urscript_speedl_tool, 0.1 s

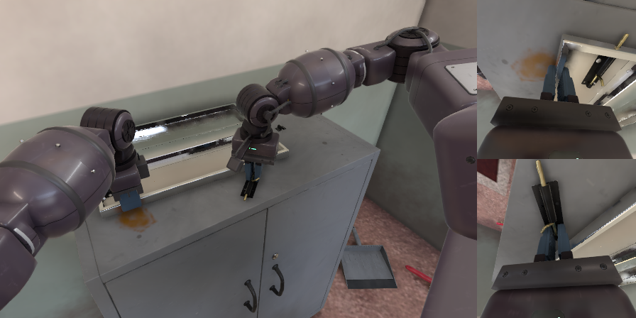R 40 443 535, 0 100 0, -96 0 27, 9. L -221 439 436, 0 100 0, -47 0 88, 8. Camera 460, 0 60 80, 100 -1 0

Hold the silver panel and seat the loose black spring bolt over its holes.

speedl(in_tool([-0.010, 0.003, -0.063, 0.01, 0.00, 1.05]), a=5) # right
rq_move(255) # right
speedl(in_tool([-0.001, -0.004, 0.011, 0.00, 0.00, 0.00]), a=5) # left
rq_move(255) # left
